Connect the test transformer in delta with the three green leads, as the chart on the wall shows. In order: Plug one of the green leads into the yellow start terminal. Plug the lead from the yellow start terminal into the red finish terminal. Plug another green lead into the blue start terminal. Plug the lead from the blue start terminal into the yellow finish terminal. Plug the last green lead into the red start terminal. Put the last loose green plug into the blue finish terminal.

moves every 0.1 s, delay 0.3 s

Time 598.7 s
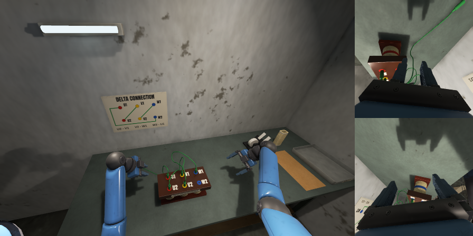C534 R585675372443581509534534412094e584632295 L448665361525591534486469594036e443656275

L467524539497511524500
L469526538496511524500
L470528537495511523500
L472529535494511522500
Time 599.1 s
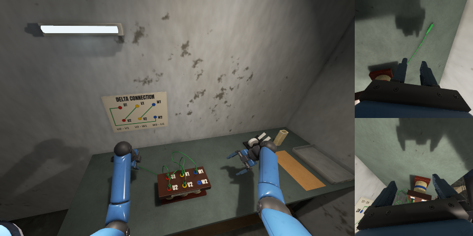C534 R585675372443581509534534412094e584632295 L435674376500596529509471595036e443651288

L476530532494510521500
L481528525495508518500
L487524516496507514500
L493518508497505509500
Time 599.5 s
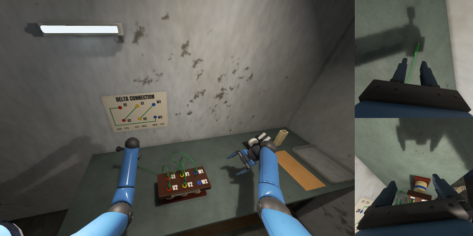C534 R585675372443581509534534412094e584632295 L421688393469592522534489594036e444643301

L498511503498503505500
L500505501
L500501500
hold
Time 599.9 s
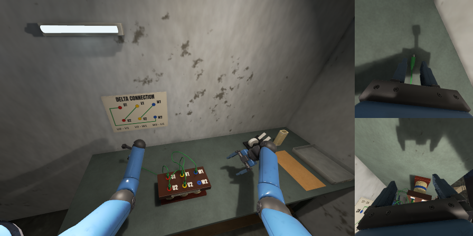C534 R585675372443581509534534412094e584632295 L417697397457588519541500591036e445639306

hold
L499504500500499501500
L499509500501499501500
L500514500501499501500
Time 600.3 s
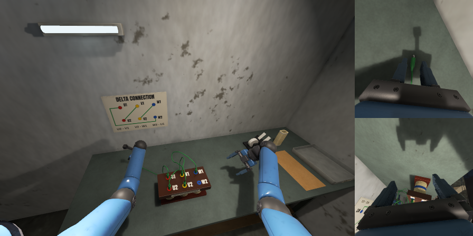C534 R585675372443581509534534412094e584632295 L417697398456588520542500591036e445639306

L499519499
L499518500501500501500
L500516500501500501490
L500511500
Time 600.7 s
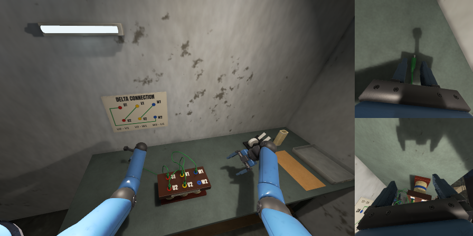C534 R585675372443581509534534412094e584632295 L416704398455587520540500592036e445638307

L500505500
L500501500
L500501500500500500474
hold
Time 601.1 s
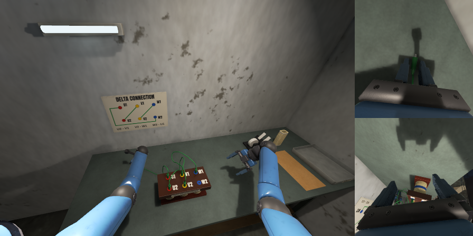C534 R585675372443581509534534412094e584632295 L416708398454587520540500592026e445637308

hold
hold
hold
hold
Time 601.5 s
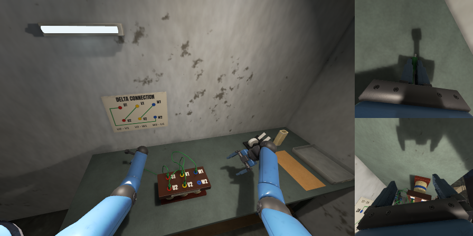C534 R585675372443581509534534412094e584632295 L416708398454587520540500592013e445637309

L501494500502499499500
L503486499504497497500
L510474495508494495500
L517464491512491492500
L525457486514489490500
L531454482514488489500
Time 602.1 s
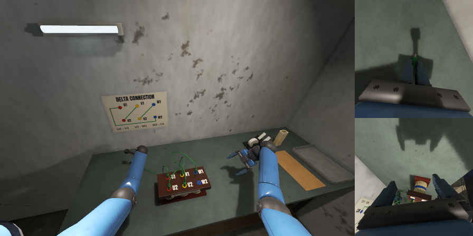C534 R585675372443581509534534412094e584632294 L418704397456587523537495593013e446641303

L535455479514488487500
L537456478513488486500
L538458477512489486500
L540459476512489486500
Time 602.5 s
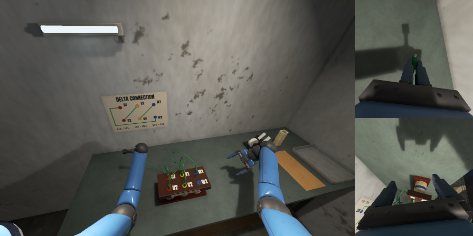C534 R585675372443581509534534412094e584632295 L429685391465587535519470594013e448650291

L541460475511489485500
L542461474510489485500
L543463473509489485500
L544464473509489484500
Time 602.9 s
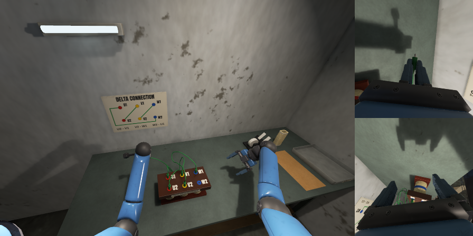C534 R585675372443581509534534412094e584632295 L449664379478585548491449586013e452654282

L546466472508489483500
L547468471508489482500
L548471471508489482500
L548474471507489481500
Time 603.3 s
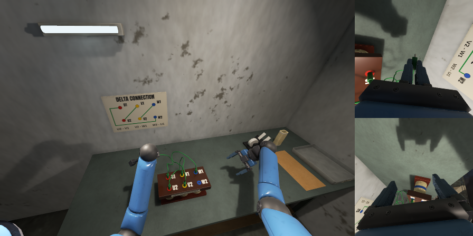C534 R585675372443581509534534412094e584632295 L465650368488582556468443576013e457655278

L550478470507489480500
L552482469507488480500
L553490470506488479500
L553498471506488478500
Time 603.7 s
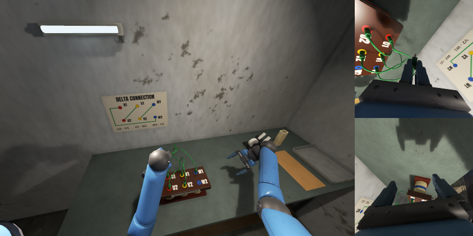C534 R585675372443581509534534412094e584632295 L486638356500576565441448561013e463656274

L549511475506488479500
L545523478506488479500
L538534485506488481500
L531544492506489483500
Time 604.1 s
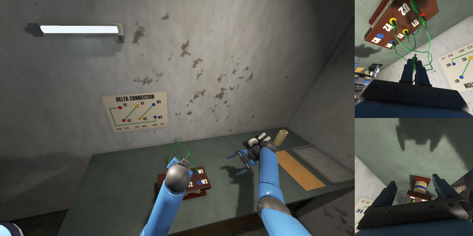C534 R585675372443581509534534412094e584632295 L509635342510568573417466543013e467657264

L523548499506491485500
L515547503505493488500
L508538506503495491500
L504528507503497493500
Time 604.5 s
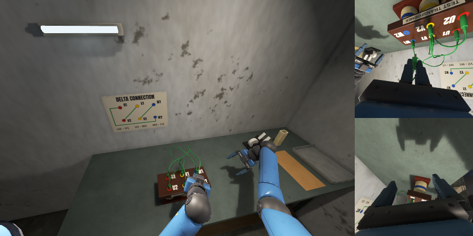C534 R585675372443581509534534412094e584632295 L525651337513558581404487525013e459660254

L501517506502498496500
L500508504501499498500
L500502502
hold
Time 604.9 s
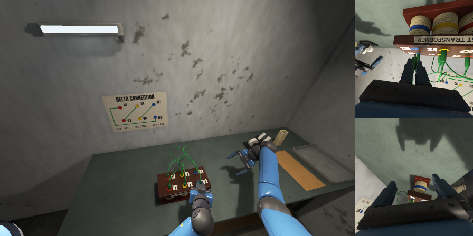C534 R585675372443581509534534412094e584632295 L529667339514551585401499517013e455661251

L500500500
hold
hold
hold
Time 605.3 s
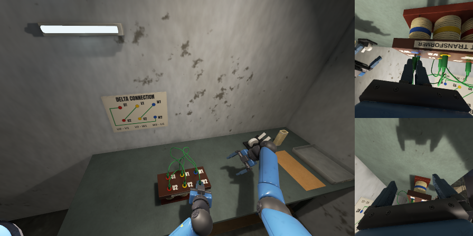C534 R585675372443581509534534412094e584632295 L529667340514551585401500517013e455661251

L500501505
L501502511
L502503513
L502502511
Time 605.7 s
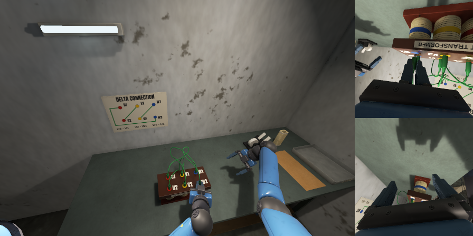C534 R585675372443581509534534412094e584632295 L529668341514551585401500517013e455661251

L502501508
L501502504
L500505501499500500500
L500507500498500500500
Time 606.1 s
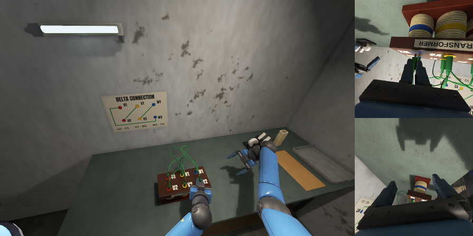C534 R585675372443581509534534412094e584632295 L530668346514551585401500517013e457660253

L500509500497500500500
L499512500497500501500
L499513501497500501500
L499513501
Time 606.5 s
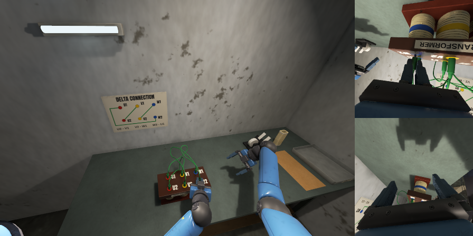C534 R585675372443581509534534412094e584632295 L530670347515552584401501517013e458660254

L499511501
hold
hold
L499506500
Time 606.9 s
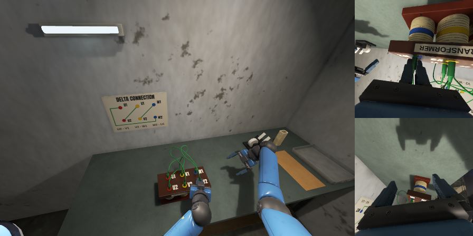C534 R586674372443581510534534412094e584632296 L530672347515552584401501517013e458660255

L499502500
L499500500
L499498499
hold
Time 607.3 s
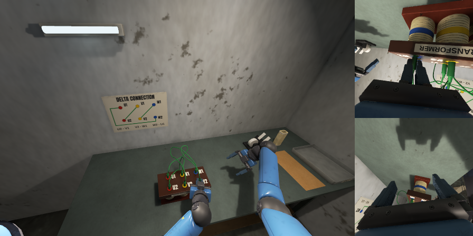C534 R585675372443581509534534412094e584632295 L530672346515553583401500517013e458660254

hold
L500499499
hold
hold
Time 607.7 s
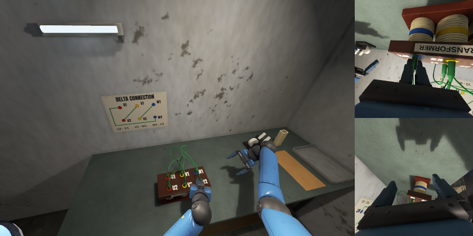C534 R585675372443581509534534412094e584632295 L530672346514554583401500517013e458660254

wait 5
L500500500500500500523
hold
hold
hold
hold
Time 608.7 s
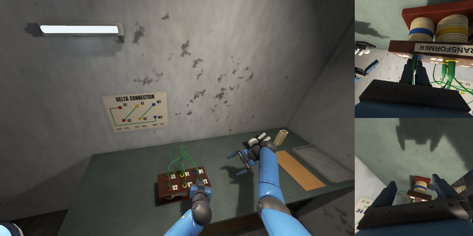C534 R585675372443581509534534412094e584632295 L530672347514554583401500517015e458660254

hold
L499498498
L498494493
L496488486499500500500
L492477476497501499500
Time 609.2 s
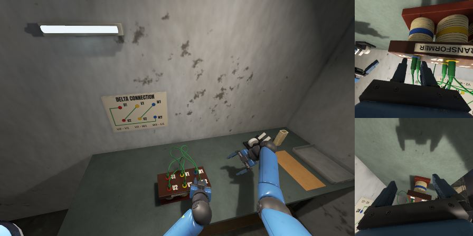C534 R585675372443581509534534412094e584632295 L530672346514554583401500517036e458660254

L488466471496502498500
L486457476496501498500
L486452485496501498500
L486448495
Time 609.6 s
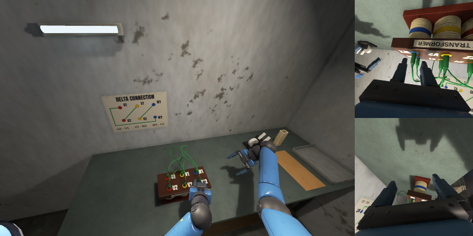C534 R585675372443581509534534412094e584632295 L527661337516557580402503518036e455661251

L488447503500499501519
L489449509501498502500
L490453513502498502539
L491463513502499502500
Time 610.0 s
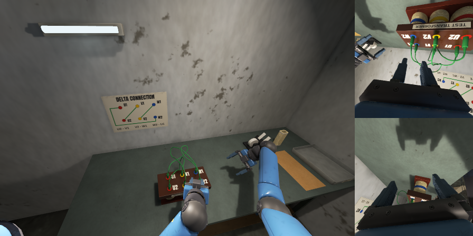C534 R585675372443581509534534412094e584632295 L521642333518559578402505519036e462660256

L492473511502499502540
L495485508501499502540
L497493504501499501528
L499497501
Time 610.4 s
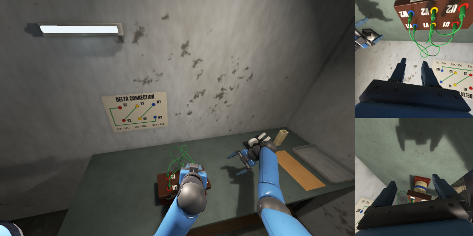C534 R585675372443581509534534412094e584632295 L517624338515558580402502518055e473655266

hold
hold
hold
hold
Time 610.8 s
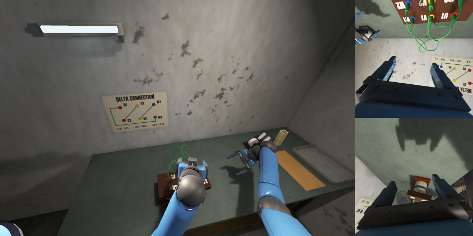C534 R585675372443581509534534412094e584632295 L516621340514557581401500517090e474655267

hold
L500500500
hold
hold
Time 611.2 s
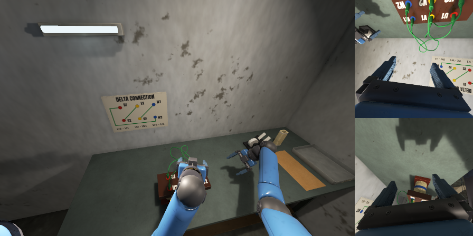C534 R585675372443581509534534412094e584632295 L516621340514557581401500517090e474655267

hold
hold
hold
hold
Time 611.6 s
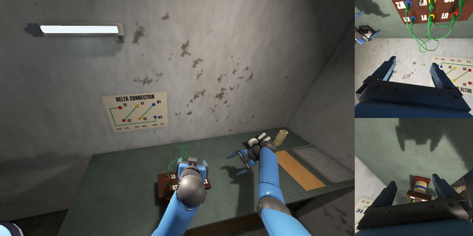C534 R585675372443581509534534412094e584632295 L516621340514557581401500517090e474655267

done
